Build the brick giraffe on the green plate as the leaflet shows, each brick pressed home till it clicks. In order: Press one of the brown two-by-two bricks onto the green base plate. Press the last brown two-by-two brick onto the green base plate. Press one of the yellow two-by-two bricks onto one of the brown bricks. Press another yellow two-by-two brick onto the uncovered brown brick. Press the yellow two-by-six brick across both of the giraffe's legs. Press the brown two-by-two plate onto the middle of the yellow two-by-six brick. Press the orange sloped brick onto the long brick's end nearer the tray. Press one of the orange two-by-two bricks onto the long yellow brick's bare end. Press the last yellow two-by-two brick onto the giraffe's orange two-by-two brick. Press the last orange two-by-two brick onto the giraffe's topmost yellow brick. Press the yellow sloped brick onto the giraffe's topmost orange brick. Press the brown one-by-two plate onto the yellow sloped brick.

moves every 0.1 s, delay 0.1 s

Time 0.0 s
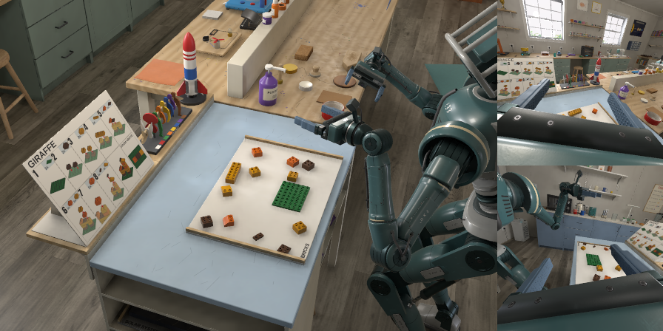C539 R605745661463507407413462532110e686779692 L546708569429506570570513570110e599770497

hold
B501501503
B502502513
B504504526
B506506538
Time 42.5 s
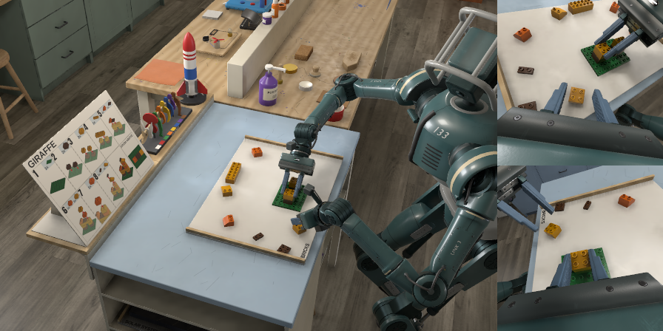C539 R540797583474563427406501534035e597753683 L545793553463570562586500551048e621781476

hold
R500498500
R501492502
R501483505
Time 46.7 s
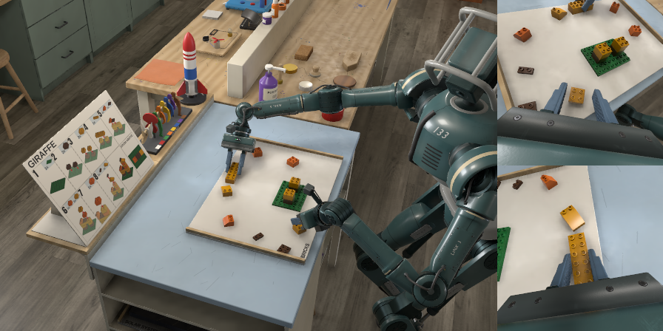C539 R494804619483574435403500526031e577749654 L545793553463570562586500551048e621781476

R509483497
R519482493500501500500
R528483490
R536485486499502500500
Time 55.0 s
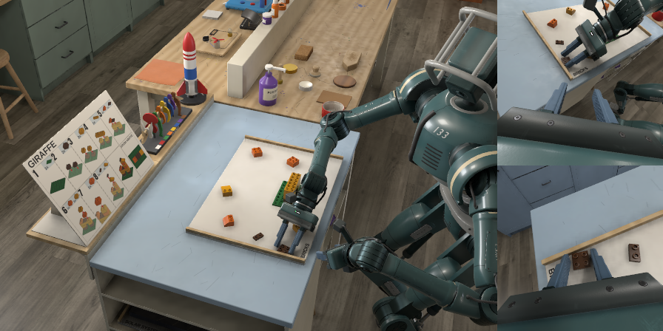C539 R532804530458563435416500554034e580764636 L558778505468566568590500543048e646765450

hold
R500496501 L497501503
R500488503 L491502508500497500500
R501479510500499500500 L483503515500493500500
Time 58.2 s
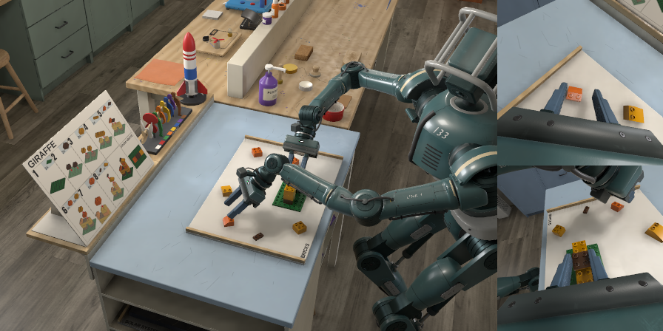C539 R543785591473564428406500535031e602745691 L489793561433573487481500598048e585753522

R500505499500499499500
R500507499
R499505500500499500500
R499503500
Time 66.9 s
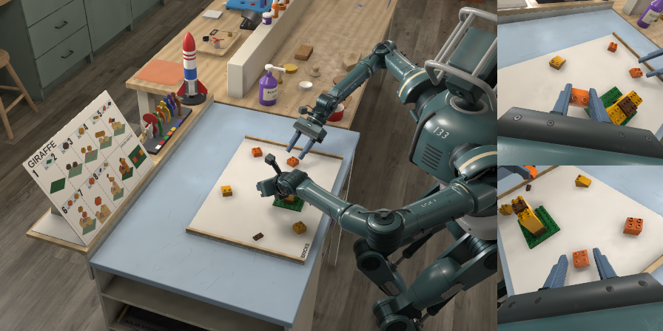C539 R548796637447567448430500572048e633732706 L518783581466563570590500543031e587740487

L520496510500520500500
L521497510500521500500
L520496510500521500500
L520497510500520500500
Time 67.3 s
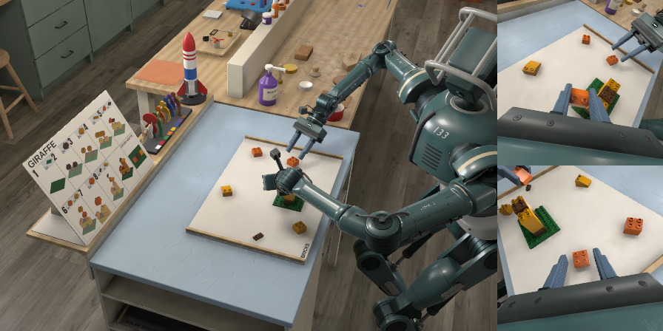C539 R548796637447567448430500572048e633732706 L527781585488563577599500516031e587744490

L520497509500520500500
L520498509500519500500
L519499508500518500500
L517501508500517500500
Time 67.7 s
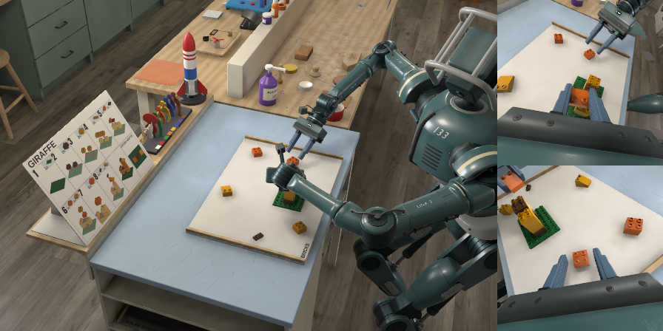C539 R548796637447567448430500572048e633732706 L535780589510563577599500487031e586746496

L513502506500514500500
L508503504500509500500
L505503502500506500500
hold
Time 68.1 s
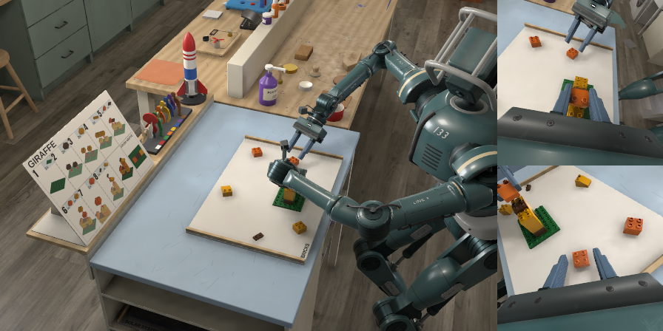C539 R548796637447567448430500572048e633732706 L541781592525563573595500467031e584746502

hold
hold
L502499508
L505498516
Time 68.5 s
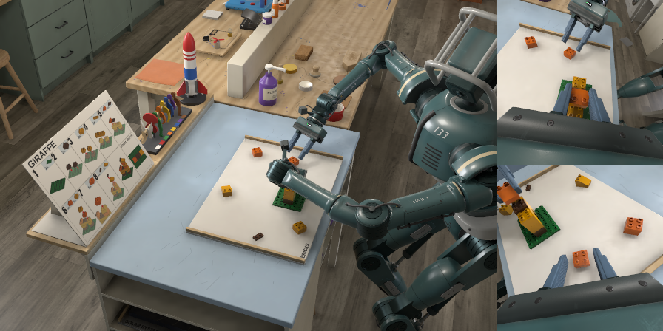C539 R548796637447567448430500572048e633732706 L542781592527563573594500465031e584746503

L508499523499499500500
L509502525499498500500
L506508518500498500500
L503512508
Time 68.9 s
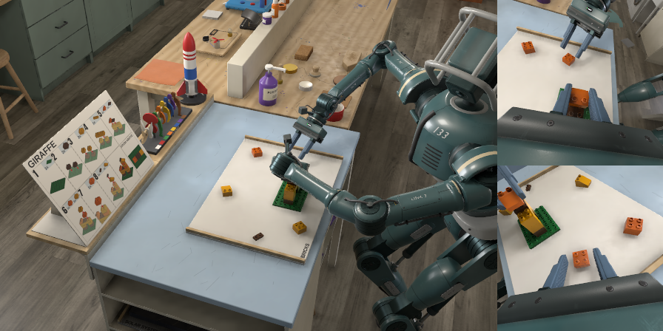C539 R548796637447567448430500572048e633732706 L545781600526564573594500466031e583746507

L500511501
L499508500
L498504499
L499502498
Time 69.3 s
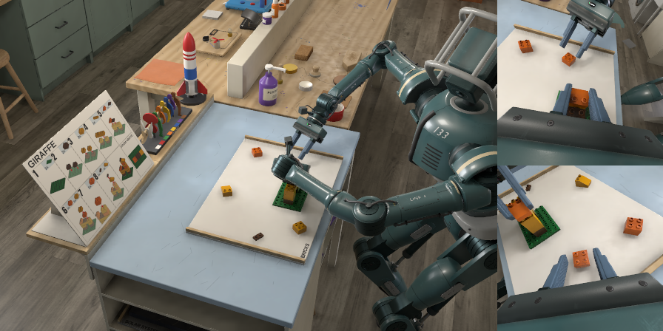C539 R548796637447567448430500572048e633732706 L545785602526563573594500467031e584748509

L500502498
L501502498
L501502499
L501503500
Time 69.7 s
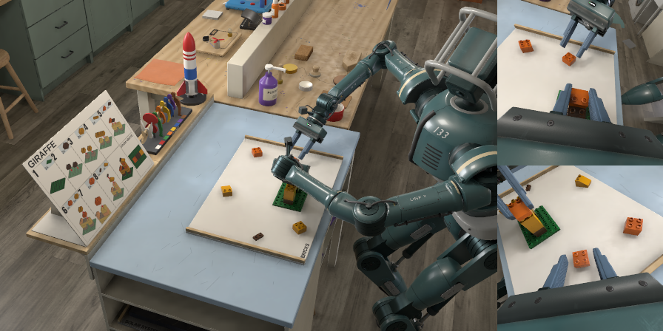C539 R548796637447567448430500572048e633732706 L545785602526563573594500467031e584748508

L500506500499500500500
L500510500
L500513500
L500515500498500500500
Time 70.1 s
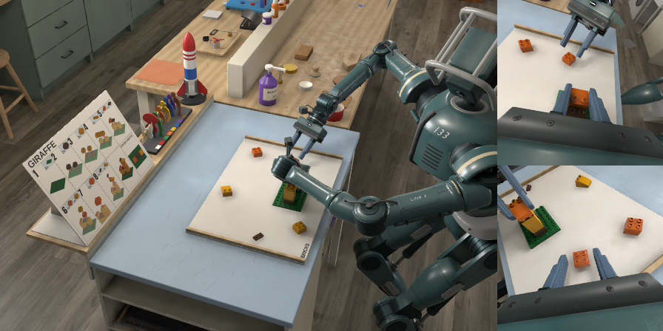C539 R548796637447567448430500572048e633732706 L545785602526563573594500467031e584748509

L500516500
hold
hold
R497505498 L500507500499500500500
R496509496 L499503500
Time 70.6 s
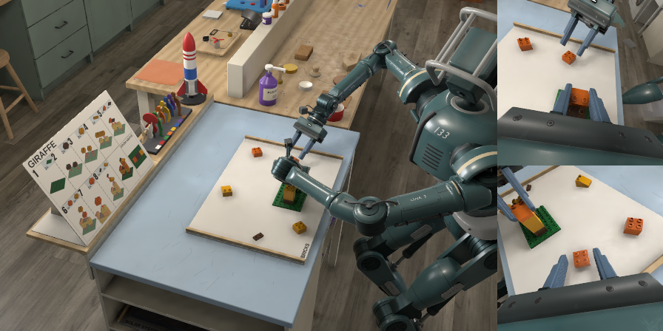C539 R548796637447567448430500572048e633732706 L545786602526563573594500467031e584749509

R496512495 L499501500500500500500
R497512497
R498510498 L500500500
R499508499
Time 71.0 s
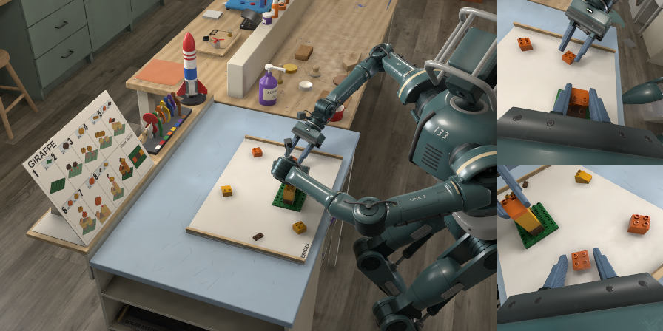C539 R546801635447567448430500572048e630734706 L545786602526563573594500467031e584749509

R499505500
R500503500
hold
hold
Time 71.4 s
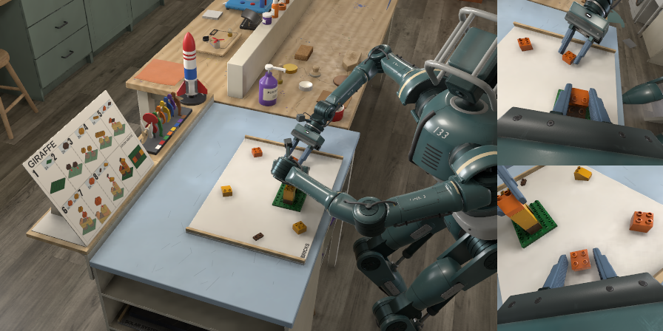C539 R546803635447567448430500572048e629735705 L545786602526563573594500467031e584749509

hold
R500500500500500500460 L500500500500500500517
R500500500500500500460
R500500500500500500460
R500500500500500500464
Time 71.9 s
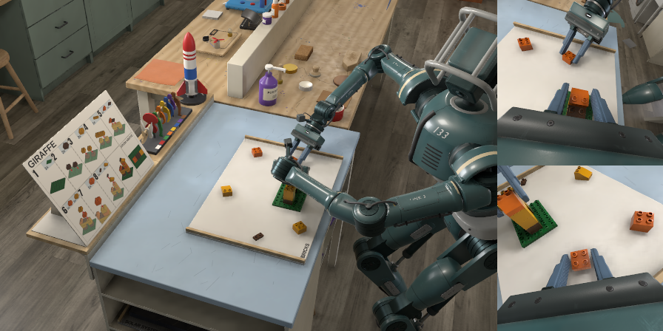C539 R546803635447567448430500572035e629735705 L545786602526563573594500467046e584749509

hold
hold
R500496499 L499497498
R500489498 L498491494
R499479494500498500500 L497484487500498500500
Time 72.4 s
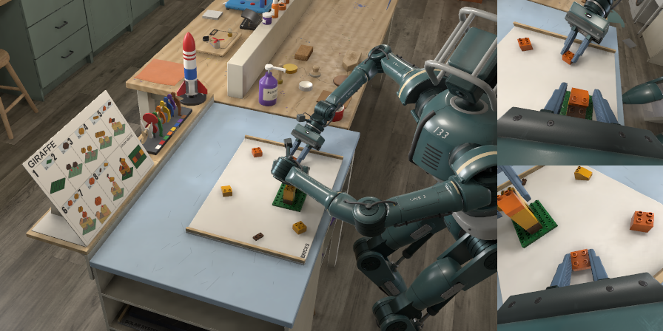C539 R546802635447567448430500572031e629735705 L545786602526563573594500467048e584749509

R499470486500494499500 L496479479499494500500
R499464476500490499500 L495481471499489501500
R499463466500488500500 L496490466499484501500
R498466459500487500500e475504492 L499501464498482500500
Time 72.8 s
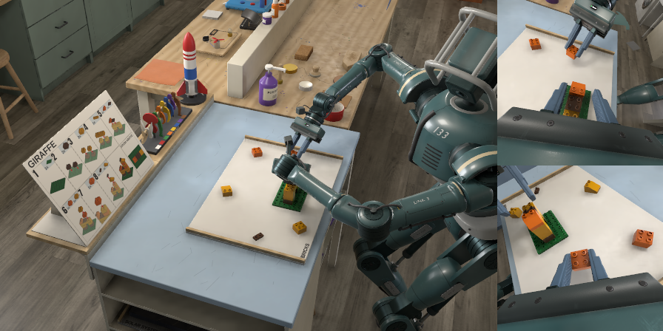C539 R546791629452568444425501566031e628734705 L543779594519564574597500475048e585745498

R497469454500486500500e467504488 L502509464498481500500
R497477452500486500500e463507484 L503513466498481500500
R497486451500486500500e461513479 L503515466498482499500
R497494454500488500500e463513477 L502514465498482499500
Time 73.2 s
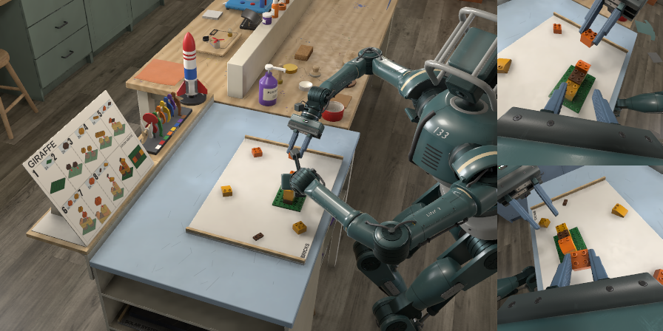C539 R545779611463568436413501550031e616736700 L543781579498566575600500502048e592744479

R497501462500491500500e470511479 L502515465498481500500
R498505472500493500500e478508483 L503515465498481500500
R498507482500494500500e486506489 L504515466499482499500
R498506491 L503513470499484499500
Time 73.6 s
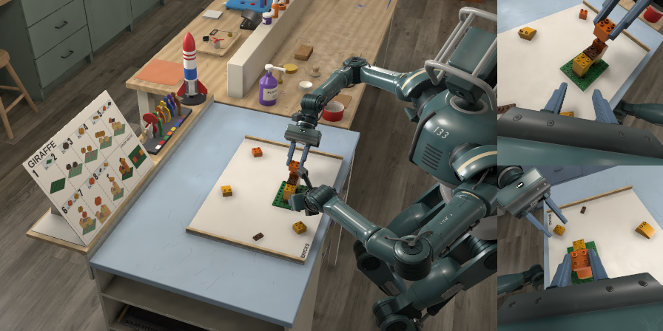C539 R544778595474568431407501537031e603741692 L544787564478568570596500529048e601742466

L502513474498486499500e515494484
L501511482499490500500
L500510490499493500500
L499508495499496499500
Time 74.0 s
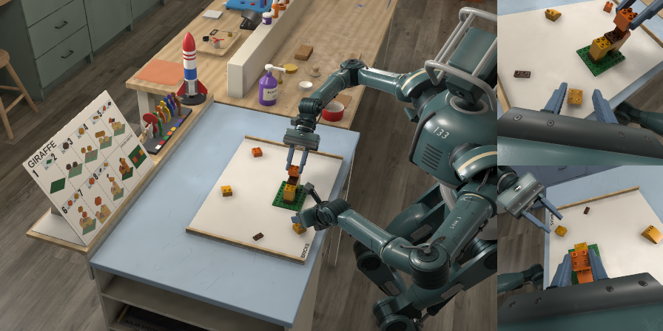C539 R543779592475568431406501534031e601742690 L545792553465569564588500548048e608741459

hold
L500501500500499500500
hold
L500500500500500500500
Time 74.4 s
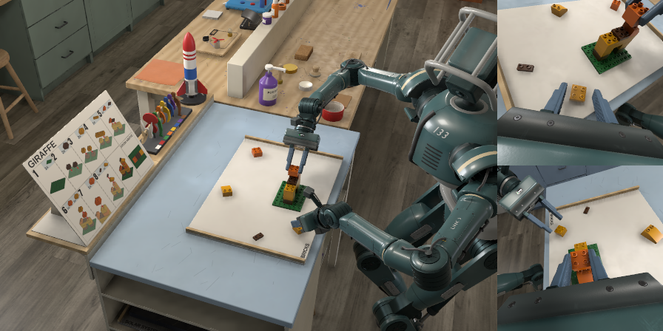C539 R543779592475568431406501534031e601742690 L545794552463570562586500551048e609741458

R499500496
R496499489
R494502481500499500500
R492508476
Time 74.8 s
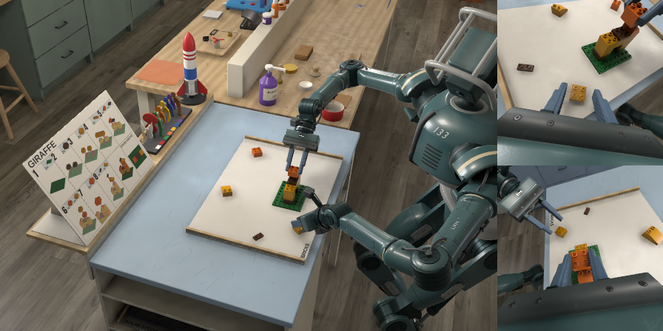C539 R542779590475568431406501534031e599742689 L545794552463570562586500551048e609741458

R493513479
R496514488
R498512497499500500500
R499509500
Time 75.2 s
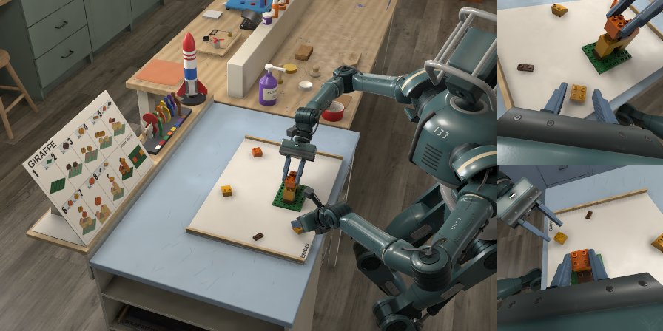C539 R540784582476568430406501533031e594745683 L545794552463570562586500551048e609741458

R499506501
R500503502
R501502503
R502502501 L500500500
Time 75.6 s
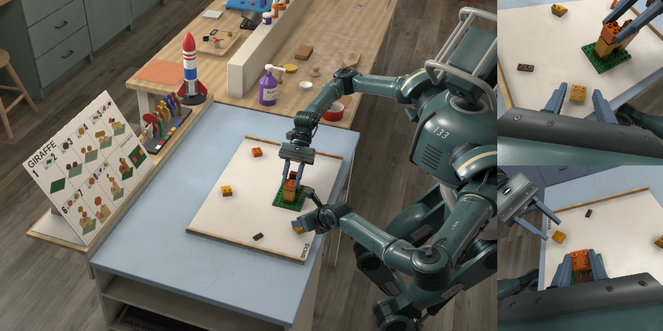C539 R540786583476567430406501533031e594747683 L545794552463570562586500551048e609741458

hold
R500501499
R500503499
R500507500501500500500
R500511500502500499500
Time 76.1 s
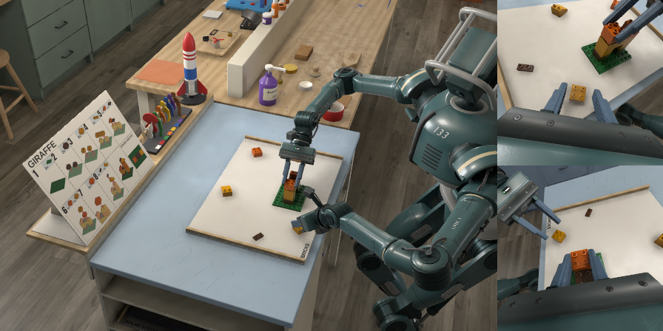C539 R540786583476567430406501533031e595747683 L545794552463570562586500551048e609741458

R500513500
R500512500
hold
hold
R500507500501500499500 L498506502
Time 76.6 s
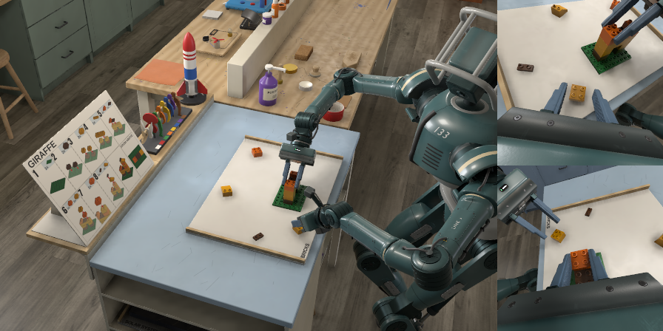C539 R540787583476567430406501533031e595747683 L545794552463569562586500551048e609741458

R500503500 L497510504
R500501500500500500500 L496514505500499500500
R500500500 L496513504
L498512502
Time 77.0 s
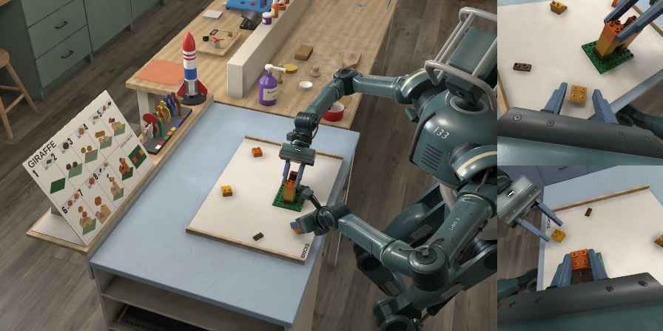C539 R540787583476567430406500533031e595747683 L544798553463569562586500551048e607743460

L499508501
L500506500
hold
hold
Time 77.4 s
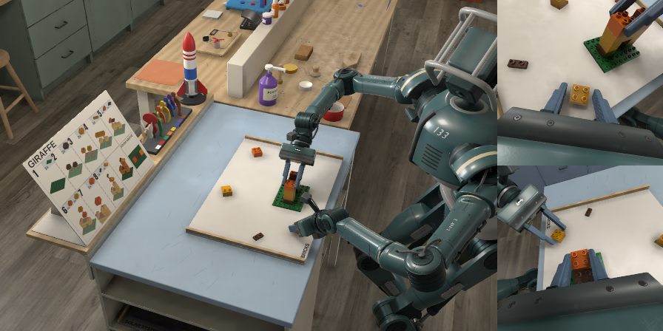C539 R540787583476567430406500533031e595747683 L544801554463569561586500552048e607745461

hold
R500500500500500500517 L500500500500500500460
L500500500500500500460
L500500500500500500460
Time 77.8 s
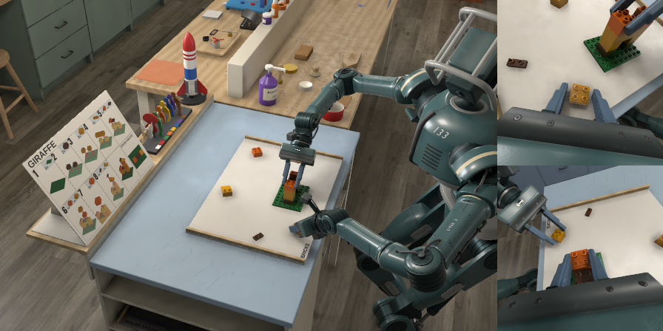C539 R540787583476567430406500533031e595747683 L544802554463569561586500552041e607745461

L500500500500500500463
hold
hold
hold
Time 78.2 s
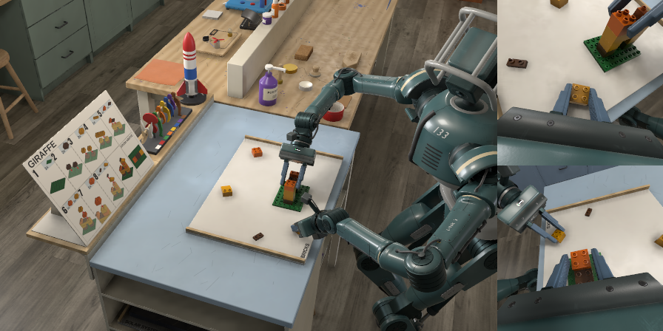C539 R540787583476567430406500533046e595747683 L544802554463569561586500552031e607745461

hold
R500496502 L500497500
R501491506 L499490501
R502485514500502500500 L498483503500503500500
R501481524500505500500 L498479507500508499500
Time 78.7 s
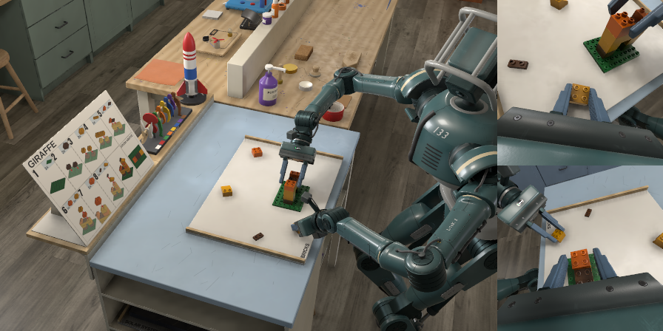C539 R540785584475567430406500533048e595746684 L544800554463569561586500552031e607745461

R497482534500509500500 L497478511500513499500
R493487541499514500500 L496481514500517500500
R490494545499517500500 L494483516500519500500
R487500546499519500500 L494485517500519500500
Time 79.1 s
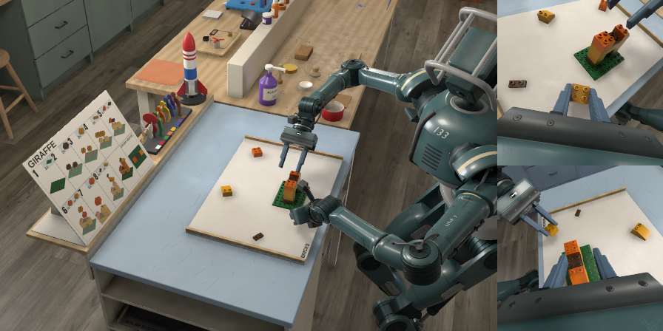C539 R539779597467567433411500545048e603742692 L542791558474570567593500537031e603741463

R486506545499519501500 L494485518500519500500
R485509545499518501500 L494486517501519500500
R484510545499518501500 L494485517501518500500
R483511545499518501500 L494486517500518500500
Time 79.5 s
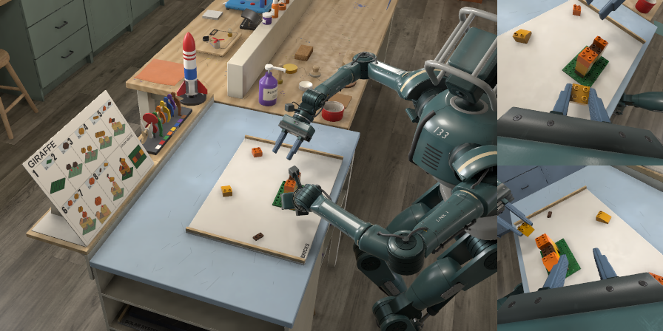C539 R534780616450565444426500567048e614739699 L540785565493570571599499510031e596742472

R483512545499518501500 L494486517500518501500
R482514544499519501500e510495505 L494487516500518501500
R481515541500518501500 L494489514500516500500
R480517538500518501500 L496493513500513500500
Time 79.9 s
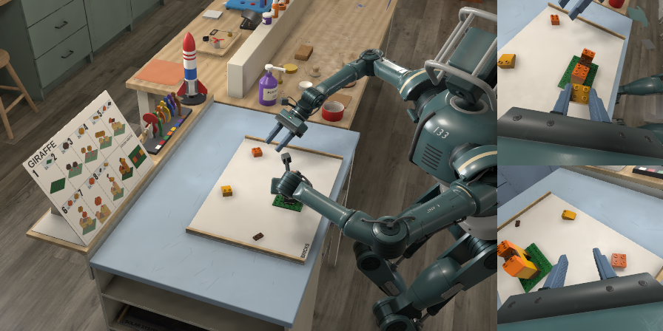C539 R526785634436564458446501584048e620737702 L538779572512569571599500484031e589742485

R481519533500516501500 L497498511500510500500
R484517524500513501500 L499502507500507500500
R487515515500510500500 L500502503500504500500
R491512508500507500500
